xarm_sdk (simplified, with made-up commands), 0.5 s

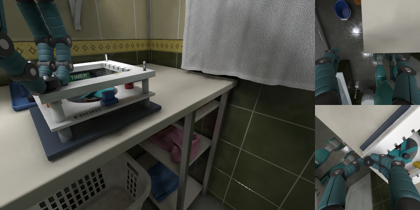R 383 -63 851, 0 -1 -100, 81 -59 0, 14, tips 0 -16 145, 12 14 146, -12 16 147. L 382 269 904, 0 0 -100, 0 -100 0, 126, tips 0 75 145, 12 -74 147, -12 -74 147. Base. Head -40 26. Camera 160 -59 897, 69 -58 -44, -64 -77 0
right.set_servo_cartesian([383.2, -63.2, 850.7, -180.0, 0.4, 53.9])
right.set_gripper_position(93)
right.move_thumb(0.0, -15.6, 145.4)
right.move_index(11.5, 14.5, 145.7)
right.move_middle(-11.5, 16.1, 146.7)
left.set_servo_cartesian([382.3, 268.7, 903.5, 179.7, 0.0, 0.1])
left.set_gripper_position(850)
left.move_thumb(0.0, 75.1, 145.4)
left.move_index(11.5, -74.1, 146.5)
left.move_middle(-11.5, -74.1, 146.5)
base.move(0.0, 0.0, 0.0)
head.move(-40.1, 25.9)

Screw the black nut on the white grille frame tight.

right.set_servo_cartesian([384.0, -63.8, 850.8, -180.5, 0.2, 42.5])
right.set_gripper_position(0)
right.move_thumb(0.0, 11.7, 131.2)
right.move_index(11.5, -2.0, 138.4)
right.move_middle(-11.5, -6.9, 136.7)
left.set_servo_cartesian([382.4, 268.6, 903.6, 179.7, 0.0, 0.1])
